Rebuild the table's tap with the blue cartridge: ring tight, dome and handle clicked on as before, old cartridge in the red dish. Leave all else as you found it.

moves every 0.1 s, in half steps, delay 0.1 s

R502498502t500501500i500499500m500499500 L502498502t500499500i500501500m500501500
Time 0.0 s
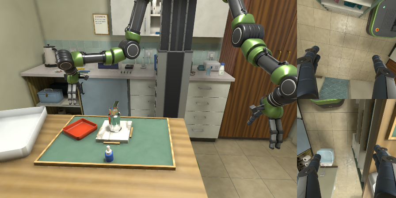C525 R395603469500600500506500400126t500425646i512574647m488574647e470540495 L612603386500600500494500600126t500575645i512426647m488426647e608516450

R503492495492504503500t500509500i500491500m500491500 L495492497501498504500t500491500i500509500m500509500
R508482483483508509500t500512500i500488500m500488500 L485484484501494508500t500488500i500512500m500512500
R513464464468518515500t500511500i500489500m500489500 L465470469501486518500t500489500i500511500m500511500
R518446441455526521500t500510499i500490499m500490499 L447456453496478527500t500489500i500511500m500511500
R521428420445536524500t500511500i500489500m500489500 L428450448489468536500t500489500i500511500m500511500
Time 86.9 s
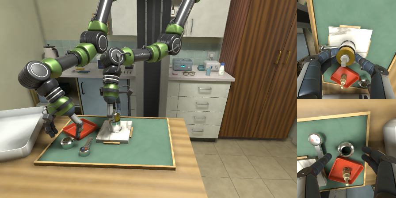C525 R419602380494600500400494504074t500454645i512545647m488545647e432528462 L462594401502599511486511402033t500525644i512475646m488474646e524530473

L500498502498560500500
L502498502498530500500
hold
hold
hold
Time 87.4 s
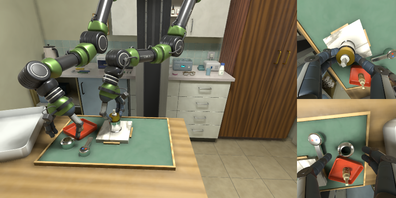C525 R418602380494600500400494504074t500454645i512545647m488545647e432528462 L461594401506599508445510417033t500525644i512475646m488474646e527532474

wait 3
L504500501
hold
hold
Lt500483495i500514496m500514496
Lt500499500i500501500m500501500
Lt500501500i500499500m500499500
L504500501500496500500t500502500i500498500m500498500
L504500501500472500500t500503500i500497500m500497500
L504500501500444500500t500505500i500495500m500495500
L504498501500412500500t500506500i500495500m500495500
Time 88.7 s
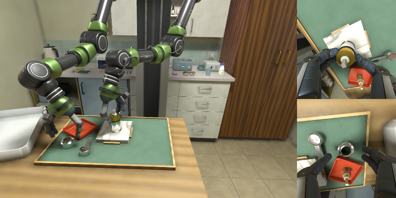C525 R419602380494600500400494504074t500454645i512545647m488545647e432528462 L462595401505599509452510413041t500529645i512472646m488471647e527532474

L502496502500388500500m500497500
L502496502500374500500
L502496502498370500500
L504498501498368500500t500500501
L504498501498368500500
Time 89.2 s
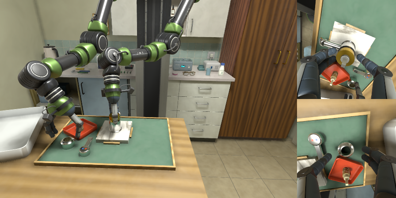C525 R418602380494600500400494504074t500454645i512545647m488545647e432528462 L462595401497599511533511406050t500534645i512467646m488467647e522528472

L502496502498368500500
L503496504500368498500
L503496504500368498500
L505496503500368500500
L505498503500368500500
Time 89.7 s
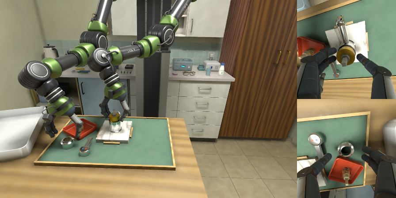C525 R418602380494600500400494504074t500454645i512545647m488545647e432528462 L462595401490599503596511475049t500534646i512467646m488467647e513519464

L505498505500368500500
L503496506502368500500
L503496506500368500500
L503496504500368500500
L503496504500368500500
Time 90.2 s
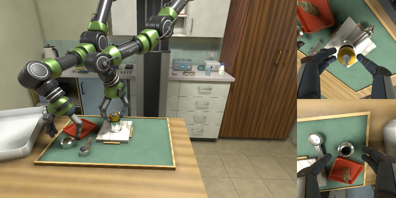C525 R418602380494600500400494504074t500454645i512545647m488545647e432528462 L462595402492599492574511566049t500534646i512467646m488467647e509510455

L503496504500368500500
L503496504500368502500
L501498504500368502500
L501498504500368502500
L501498504502368502500
